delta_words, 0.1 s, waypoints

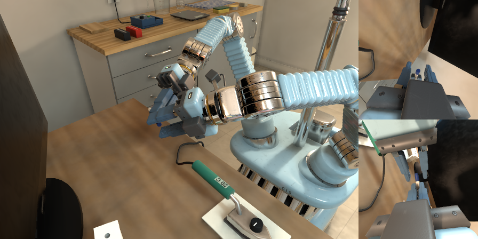R -63 320 481, -45 31 -84, -48 -88 -7, 8. L -58 323 435, -86 45 26, -48 -87 -7, 36. Camera 459, -2 58 81, 100 4 0

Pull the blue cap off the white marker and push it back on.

R left 4 up 1 away 2 cw 3 tipright 3 close 8 L right 53 up 26 near 10 tipaway 0
